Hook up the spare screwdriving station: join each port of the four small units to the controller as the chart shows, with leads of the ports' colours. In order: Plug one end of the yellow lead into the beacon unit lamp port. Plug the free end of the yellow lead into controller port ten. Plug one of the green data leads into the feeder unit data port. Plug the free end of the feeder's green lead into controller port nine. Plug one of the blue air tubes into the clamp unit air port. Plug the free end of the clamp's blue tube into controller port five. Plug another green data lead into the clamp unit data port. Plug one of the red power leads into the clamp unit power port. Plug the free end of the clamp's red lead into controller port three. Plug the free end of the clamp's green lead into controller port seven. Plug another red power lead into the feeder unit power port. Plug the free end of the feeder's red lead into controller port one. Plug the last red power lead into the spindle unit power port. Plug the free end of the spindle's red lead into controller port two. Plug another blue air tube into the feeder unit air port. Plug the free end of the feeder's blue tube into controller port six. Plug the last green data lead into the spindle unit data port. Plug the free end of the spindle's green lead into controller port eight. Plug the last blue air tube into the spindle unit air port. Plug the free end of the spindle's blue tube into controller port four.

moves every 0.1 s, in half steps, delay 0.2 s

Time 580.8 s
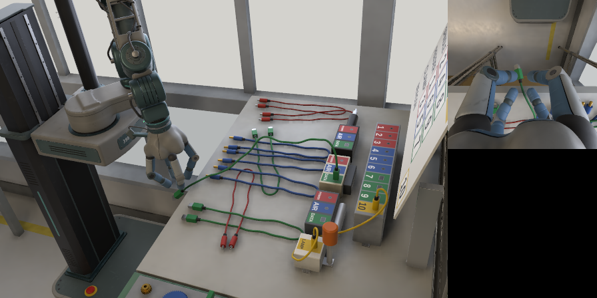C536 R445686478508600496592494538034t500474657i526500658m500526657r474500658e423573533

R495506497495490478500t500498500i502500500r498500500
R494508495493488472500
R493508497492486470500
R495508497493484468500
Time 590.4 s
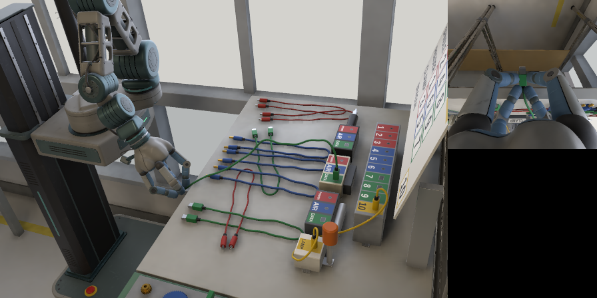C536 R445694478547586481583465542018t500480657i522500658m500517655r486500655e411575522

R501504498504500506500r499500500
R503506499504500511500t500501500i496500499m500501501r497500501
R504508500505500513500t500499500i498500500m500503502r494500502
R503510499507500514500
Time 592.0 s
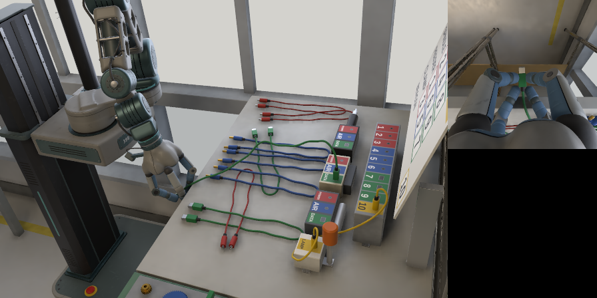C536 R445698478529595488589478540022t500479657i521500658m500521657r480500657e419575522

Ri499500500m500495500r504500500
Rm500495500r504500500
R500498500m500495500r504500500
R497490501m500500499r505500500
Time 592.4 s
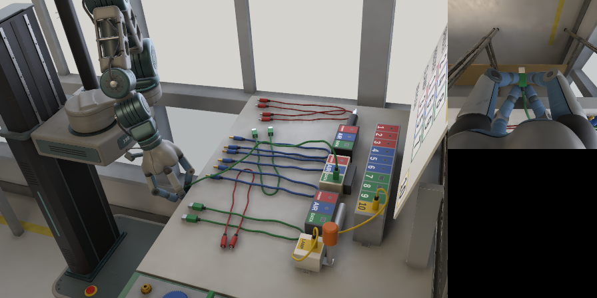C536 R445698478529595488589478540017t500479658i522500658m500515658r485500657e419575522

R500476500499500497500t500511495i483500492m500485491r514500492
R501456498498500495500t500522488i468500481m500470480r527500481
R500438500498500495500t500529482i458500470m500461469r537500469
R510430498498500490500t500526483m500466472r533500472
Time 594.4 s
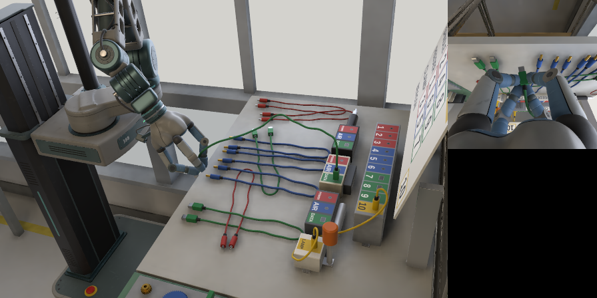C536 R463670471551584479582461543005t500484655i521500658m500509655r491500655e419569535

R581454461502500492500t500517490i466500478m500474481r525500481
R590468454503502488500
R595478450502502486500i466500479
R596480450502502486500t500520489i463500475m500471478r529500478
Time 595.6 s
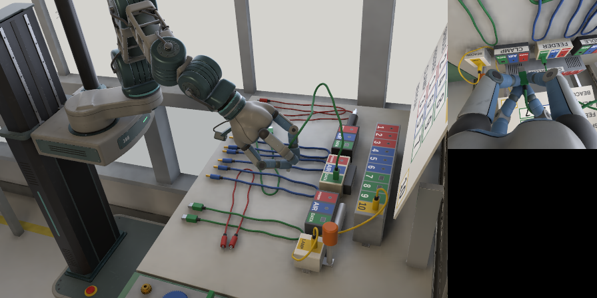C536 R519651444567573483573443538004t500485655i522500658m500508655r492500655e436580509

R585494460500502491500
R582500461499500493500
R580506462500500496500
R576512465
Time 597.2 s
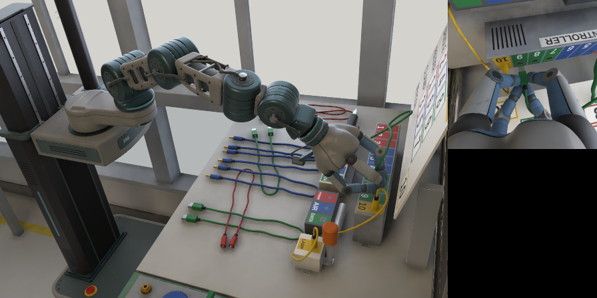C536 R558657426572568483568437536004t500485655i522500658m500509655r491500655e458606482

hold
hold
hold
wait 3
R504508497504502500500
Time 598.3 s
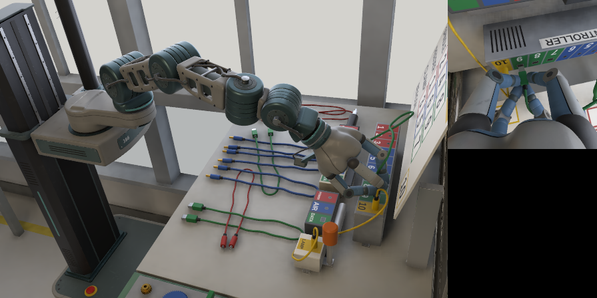C536 R559659425571569484569436533004t500485655i522500658m500509655r491500655e459608481

R504506500t500518489i462500475m500470477r529500478
R504504495t500521487i459500471m500467474r532500474
R504504497t500522486i457500469m500466472r533500473
R501508498
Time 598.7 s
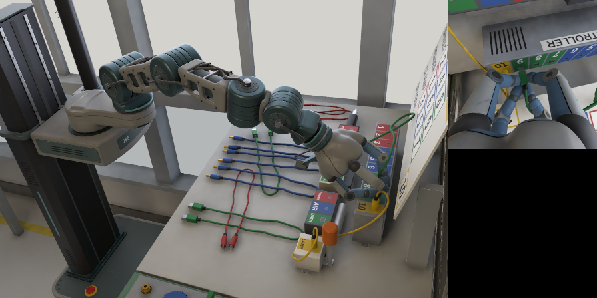C536 R559660425571569484569436533004t500485655i522500658m500509655r491500655e459610480

R499510502
R499510502
hold
hold
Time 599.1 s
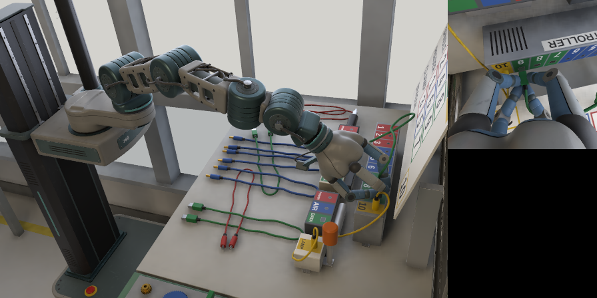C536 R560661425571568484569436533004t500486654i522500658m500508655r492500655e459610480

R500516500501500498500
R503524499502500496500
R503530499500502496500
R504530500500502496500
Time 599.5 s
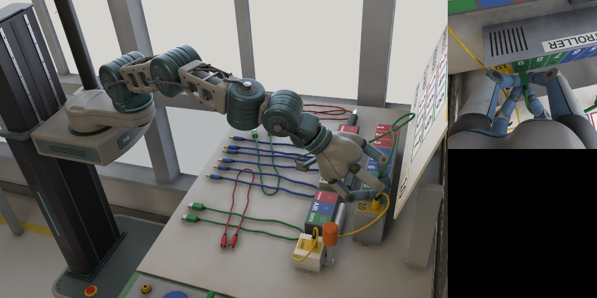C536 R560662425572567484568435534003t500486654i522500658m500508655r492500655e459610480

R504530500
R504528500
R503518499
R500506500
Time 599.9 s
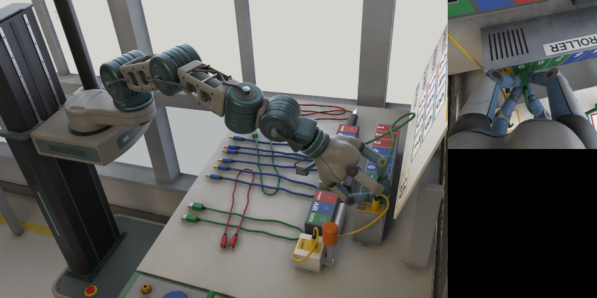C536 R560663425574565483567433534003t500486654i522500658m500509655r492500655e459610481

R497500501
R497496501
R497496501
hold
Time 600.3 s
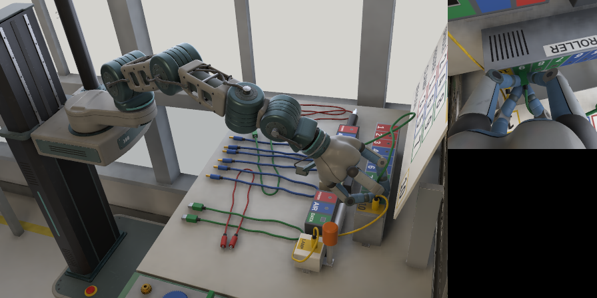C536 R559663425573566483567434533004t500486654i522500658m500508655r492500655e459610481

hold
R499500502
R500504500t500521487i458500470
Rt500514492i467500479m500477482r522500483
R500500500t500500499i487500492m500499496r501500496
Rt500489503i502500499m500516502r484500502
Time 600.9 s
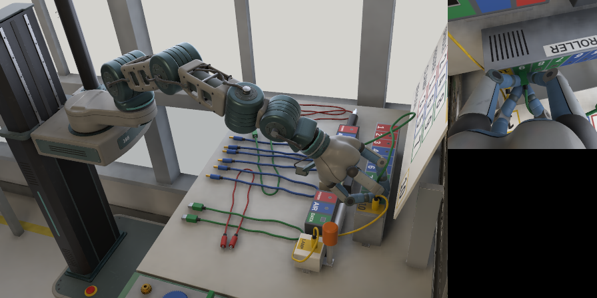C536 R559663425574565483567434534004t500486654i522500658m500508655r491500655e459609481

Rt500488503i504500499m500519503r482500503
Rt500488503i504500499m500519503r480500504
R496498498t500490502m500515502r482500504
R487494499t500491502i501500500m500510501r486500502
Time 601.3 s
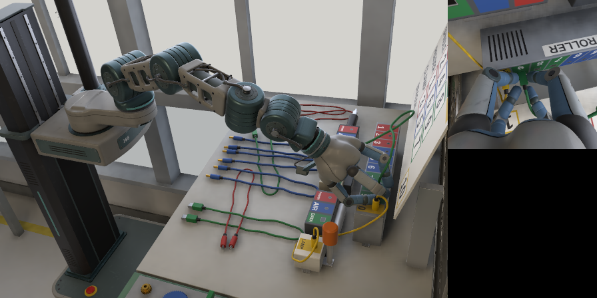C536 R560663425574565483567434533025t500478656i525500657m500522657r481500655e459609481

R479484501t500492503r491500502
R470468503m500503501
R461456508501500503500t500502500i497500500m500498500r501500500e480464519
R443452522501498507500t500507499m500495500r506500499
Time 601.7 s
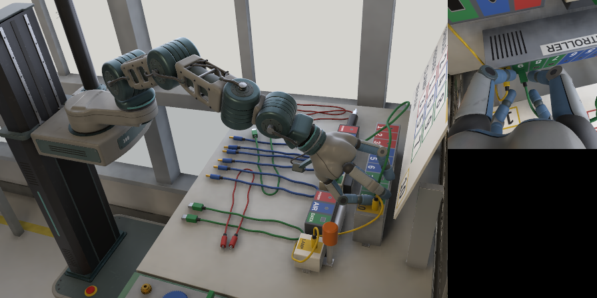C536 R557661426574566483567434533044t500469658i527500657m500533658r467500658e458607483

R427456537503498512500m500494499r507500499
R416462547505500518500m500494499r506500499
R410468550506500520500m500495500r506500500
R408476554505500522500t500505498i495500498m500494498r506500498
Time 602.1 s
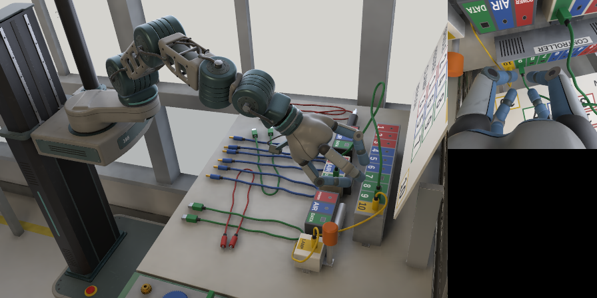C536 R544651431570570484571437533034t500475658i524500657m500528658r471500658e451596490

R406486558504498524500t500501499i500500501m500498500r503500500
R409500561505498527500i501500501
R411514562504500529500t500498501i502500501
R413528563503500530500
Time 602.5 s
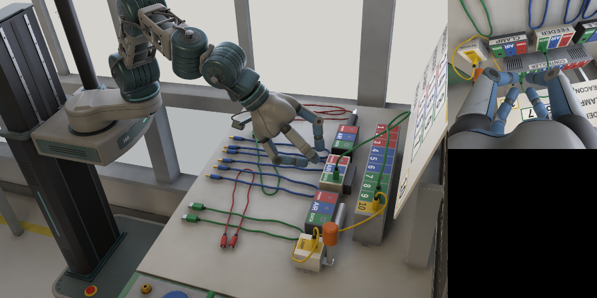C536 R523647443558580486579448531027t500478657i522500657m500523657r477500657e442583503

R415534564502500529500
R417538563502502529500
R419538564503502532500
R419540564503500532500
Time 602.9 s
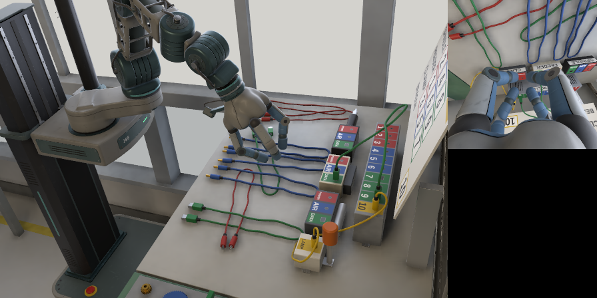C536 R505653456541590487588464530029t500476658i524500657m500524657r476500657e437575517

R418540561503500530500
R423548556504500529500
R432556550506500529500
R445564541511500527500e514512504
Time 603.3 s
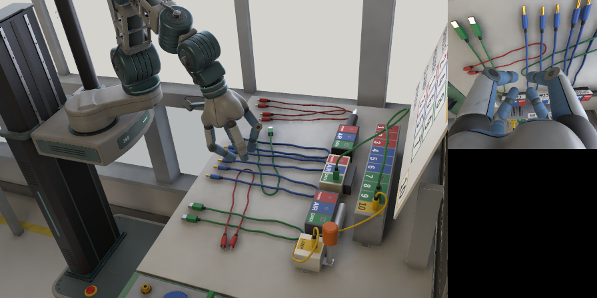C536 R487662469522597489594482529029t500476658i524500657m500524657r476500657e433572529

R456568532513500524500
R467560522513500519500
R478546514509500513500
R488524506506500507500
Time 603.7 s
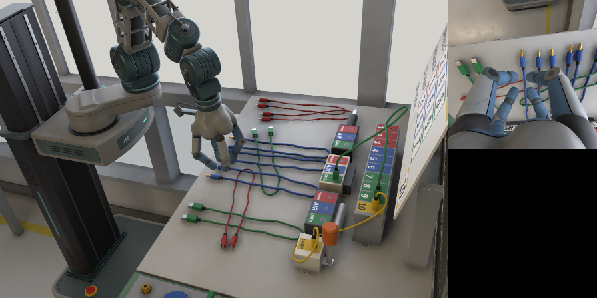C536 R475675478505600496596497528029t500476658i524500657m500524657r476500657e435573530

R496508505
hold
hold
R501506498500496500500t500505500i495500500m500496500r505500500
R501512498500492500500
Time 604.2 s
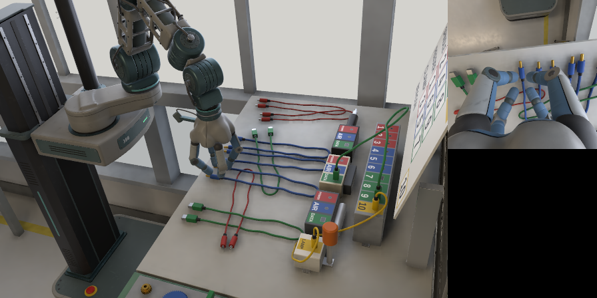C536 R473680479500600500596500528029t500476658i524500657m500524657r476500657e437575527

R500514500500490500500t500505500i495500500m500496500r505500500
R500514500500490500500t500502499i498500499r502500499
R500514500500490500500t500502499i498500499m500498499r502500499
R500514500500490500500i498500499r502500499
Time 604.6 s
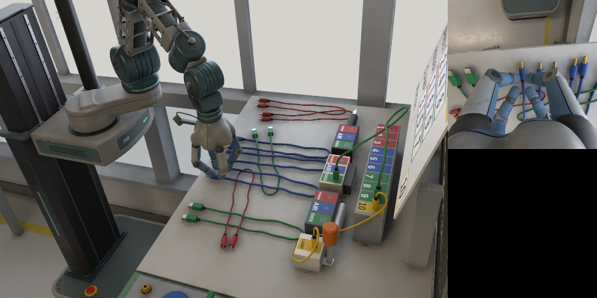C536 R473682479500600500595500532021t500481658i519500657m500521657r481500657e438576526

R498512499
R498508499
R500508500
R497508501
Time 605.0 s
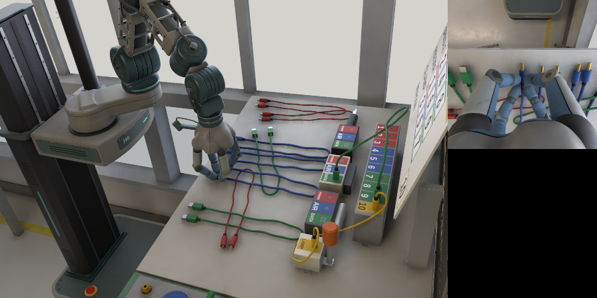C536 R473685479500600500592500538017t500483657i517500656m500519656r483500656e439576525

R481504509
R461502517
R447502524
R442502524
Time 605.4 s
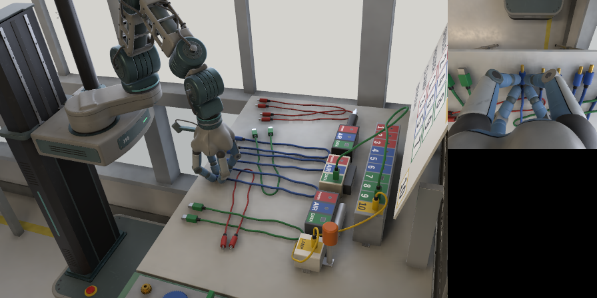C536 R472686479500600500592500538017t500483657i517500656m500519656r483500656e438576525

R454502518500500500500
R468502511497500496500
R481502509496500489500
R488504506493500481500
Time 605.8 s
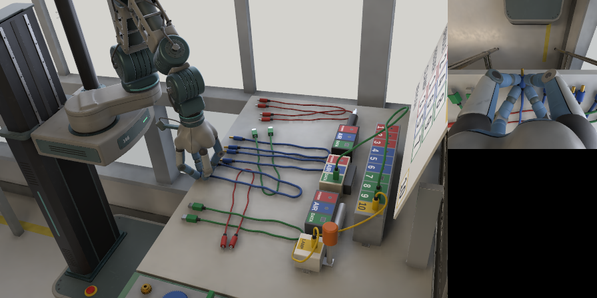C536 R461686484501600500592499538017t500483657i517500656m500519656r483500656e432573530

R489506504490500475500
R491506505488500470500
R492508503487500467500
R495508502488500465500e469500505
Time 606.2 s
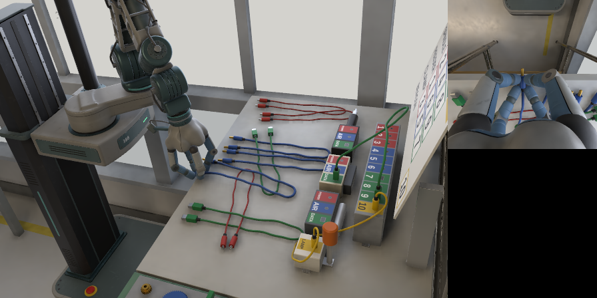C536 R458687485513599494592490539017t500483657i517500656m500519656r483500656e427571534

R495508502488500465500e465508499
R495506502486500465500e463512489
R495508502485500466500
R498508499488500470500e459522474
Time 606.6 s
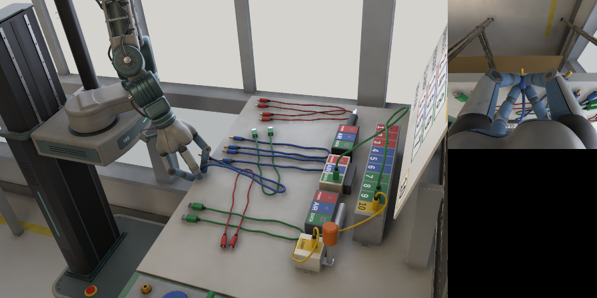C536 R457688485537592485587472540018t500482657i518500657m500519656r483500656e420571536

R500504500490500475500e462524478
R497502501493500481500
R501504498495500491500
R501502498
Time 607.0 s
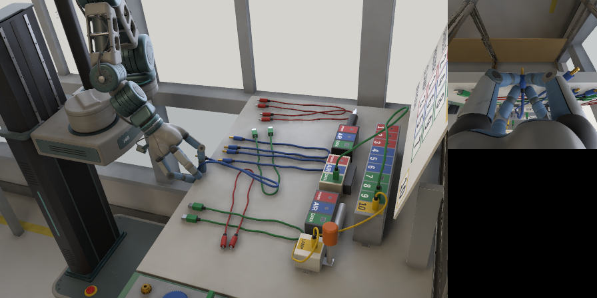C536 R457688486556580477579457544019t500481657i519500657m500519656r483500656e412574531

hold
hold
hold
hold
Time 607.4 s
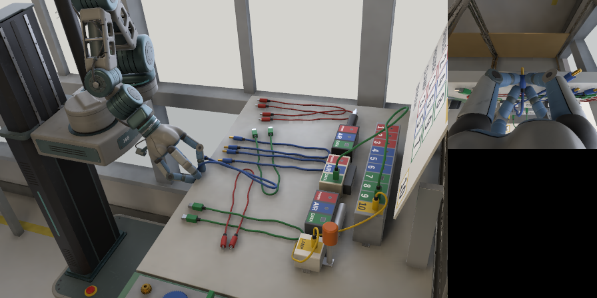C536 R456689486559577475577455545019t500481657i520500657m500519656r483500656e410576530

hold
hold
hold
R503500499t500508497i487501495m500490496r510500496
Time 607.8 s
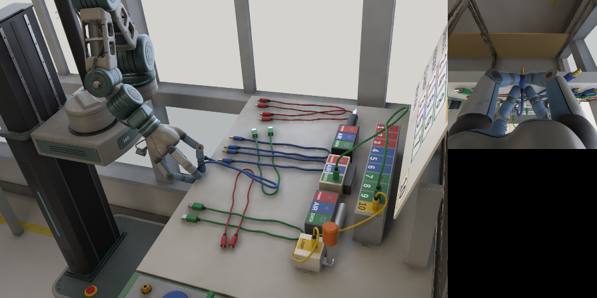C536 R456689486559577476577455545019t500481657i520500657m500519656r483500656e410576530

R503498499t500517491i474501485m500477487r523500487
R501496498502500501500t500517491i473501485m500477487r522500487
R500494500t500517490i473500484m500479487r522500486
R500486500502500505500t500517490i473500483m500479487
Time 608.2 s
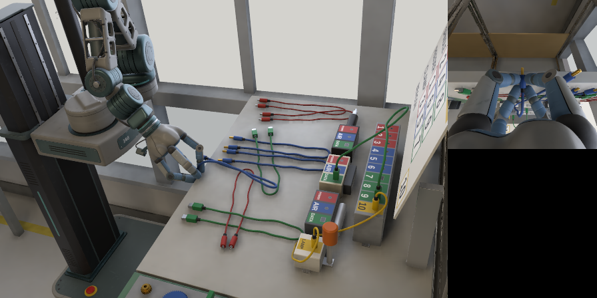C536 R456688486559577476577455545013t500482657i518500657m500515655r486500655e410575530

R500474500503500508500t500518490i472500482m500478486r523500485
R503464499503500508500i471500482
R506458496502500505500
R523458489500500500500
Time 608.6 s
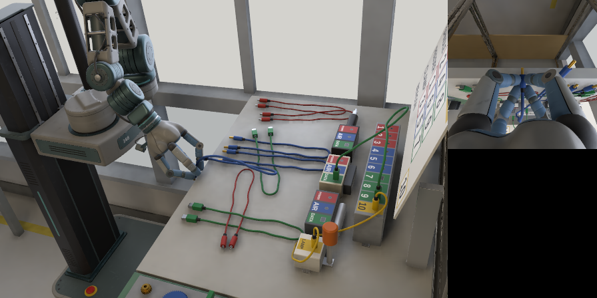C536 R457685486556580477579457544011t500484656i518500657m500513654r487500655e412573534

R538460485499500493500
R541466484496500489500
R533474487495500491500
R519486493
